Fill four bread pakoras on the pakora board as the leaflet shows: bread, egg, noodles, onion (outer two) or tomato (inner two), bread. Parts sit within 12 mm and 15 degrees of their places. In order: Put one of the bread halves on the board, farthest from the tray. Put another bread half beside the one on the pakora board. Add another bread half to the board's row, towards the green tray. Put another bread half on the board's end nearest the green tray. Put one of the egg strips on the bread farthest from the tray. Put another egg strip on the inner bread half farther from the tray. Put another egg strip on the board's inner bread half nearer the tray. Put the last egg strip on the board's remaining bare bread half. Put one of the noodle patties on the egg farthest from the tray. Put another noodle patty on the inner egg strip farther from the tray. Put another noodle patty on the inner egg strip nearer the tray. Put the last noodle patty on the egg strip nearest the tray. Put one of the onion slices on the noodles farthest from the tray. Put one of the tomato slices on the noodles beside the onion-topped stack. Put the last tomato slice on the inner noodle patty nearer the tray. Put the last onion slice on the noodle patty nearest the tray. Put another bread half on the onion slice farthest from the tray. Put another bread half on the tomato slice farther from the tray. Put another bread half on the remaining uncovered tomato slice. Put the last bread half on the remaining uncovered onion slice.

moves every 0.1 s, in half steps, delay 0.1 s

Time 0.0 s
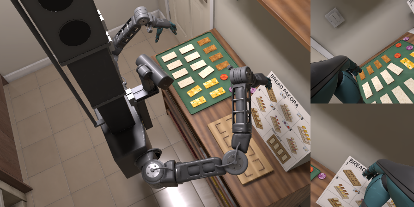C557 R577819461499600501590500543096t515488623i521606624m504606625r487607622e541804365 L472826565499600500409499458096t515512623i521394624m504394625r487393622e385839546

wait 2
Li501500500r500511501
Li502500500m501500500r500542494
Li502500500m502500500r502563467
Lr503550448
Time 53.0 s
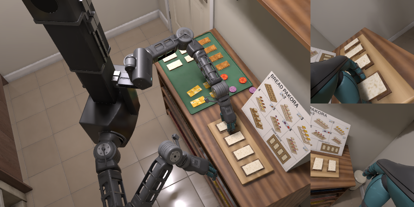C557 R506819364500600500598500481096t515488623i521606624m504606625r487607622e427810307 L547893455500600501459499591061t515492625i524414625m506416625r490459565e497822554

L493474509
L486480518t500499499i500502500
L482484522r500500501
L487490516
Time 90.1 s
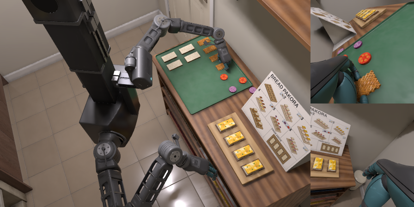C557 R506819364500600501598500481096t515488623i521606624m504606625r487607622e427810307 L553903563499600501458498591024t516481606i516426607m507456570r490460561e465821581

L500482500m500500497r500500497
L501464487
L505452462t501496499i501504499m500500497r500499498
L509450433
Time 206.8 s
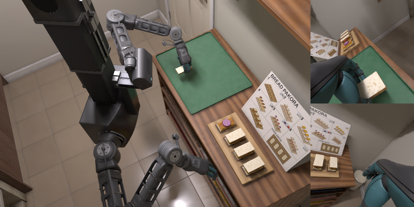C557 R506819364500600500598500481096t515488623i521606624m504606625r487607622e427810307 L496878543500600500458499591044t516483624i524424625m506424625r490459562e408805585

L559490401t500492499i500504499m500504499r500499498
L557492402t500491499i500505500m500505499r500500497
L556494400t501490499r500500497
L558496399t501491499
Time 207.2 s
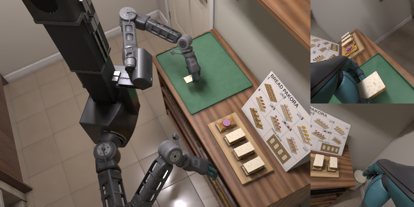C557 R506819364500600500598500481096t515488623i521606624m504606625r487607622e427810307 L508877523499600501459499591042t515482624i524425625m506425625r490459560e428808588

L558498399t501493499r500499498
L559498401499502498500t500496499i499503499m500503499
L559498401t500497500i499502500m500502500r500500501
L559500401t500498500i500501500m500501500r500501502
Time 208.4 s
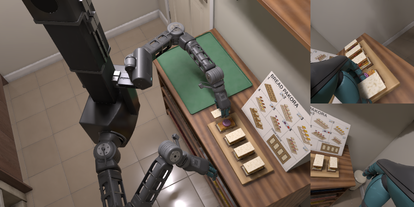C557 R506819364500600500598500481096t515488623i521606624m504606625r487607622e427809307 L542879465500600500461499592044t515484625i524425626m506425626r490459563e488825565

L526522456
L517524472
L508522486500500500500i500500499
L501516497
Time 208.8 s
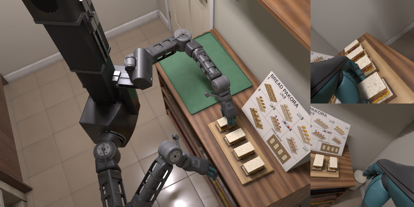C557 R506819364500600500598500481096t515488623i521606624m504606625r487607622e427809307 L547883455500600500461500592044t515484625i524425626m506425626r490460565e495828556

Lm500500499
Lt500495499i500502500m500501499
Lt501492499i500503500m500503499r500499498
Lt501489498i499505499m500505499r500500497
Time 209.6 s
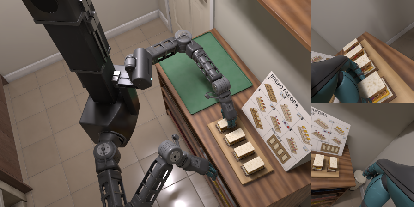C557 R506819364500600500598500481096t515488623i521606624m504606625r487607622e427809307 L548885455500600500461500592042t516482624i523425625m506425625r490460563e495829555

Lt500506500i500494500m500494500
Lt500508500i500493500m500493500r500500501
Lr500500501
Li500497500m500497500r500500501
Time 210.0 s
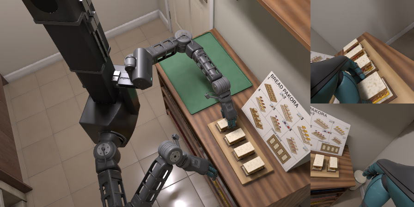C557 R506819364500600500598500481096t515488623i521606624m504606625r487607622e427809307 L548885455500600500461500592055t515488624i524418625m506418625r490460565e495829555

Lr500500501
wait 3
L500498500
L500488500
L500474500t500505500i500494500m500494500
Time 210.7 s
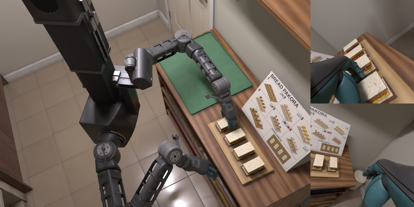C557 R506819364500600500598500481096t515488623i521606624m504606625r487607622e427809307 L548885455500600500461500592061t515492624i524416625m506416625r490460566e495829555

L499454503t500517500i500483500m500482500
L493438505t500520499i500480499m500479500e499470509
L483420511
L474410516m500494500
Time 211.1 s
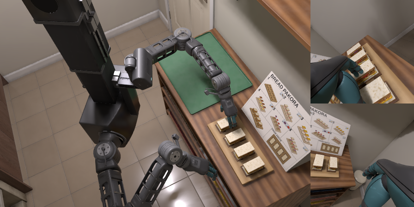C557 R506819364500600500598500481096t515488623i521606624m504606625r487607622e427810307 L547875455500600500461500592096t515509624i524396625m506396625r490460566e495825556

L467412521
L464422522
L469438520
L478456515
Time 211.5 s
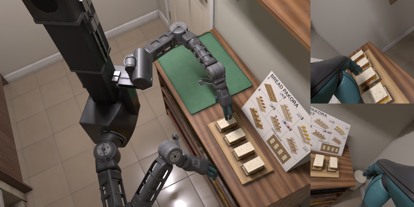C557 R506819364500600501598500481096t515488623i521606624m504606625r487607622e427810307 L540858460500600500461500592096t516512623i524394624m506393625r490460566e492819561

L490478508
hold
hold
hold
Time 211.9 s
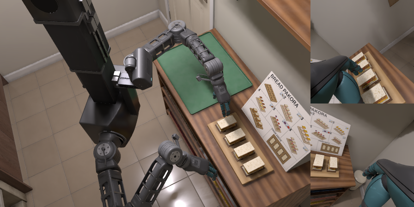C557 R506819364500600500598500481096t515488623i521606624m504606625r487607622e427810307 L538853461500600500461500592096t516512623i524394624m506393625r490460566e490817563

hold
hold
hold
hold
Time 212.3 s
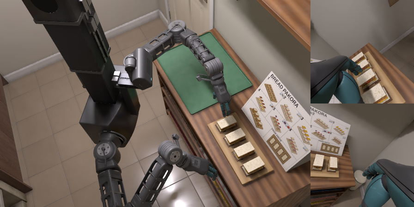C557 R506819364500600500598500481096t515488623i521606624m504606625r487607622e427810307 L538853461500600500461500592096t516512623i524394624m506393625r490460566e490817563

hold
hold
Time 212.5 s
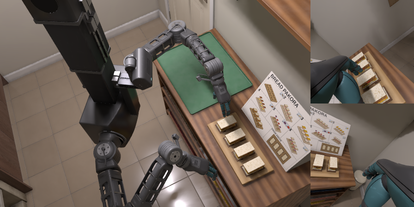C557 R506819364500600500598500481096t515488623i521606624m504606625r487607622e427810307 L538853461500600500461500592096t516512623i524394624m506393625r490460566e490817563

hold
hold
hold
hold
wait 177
done
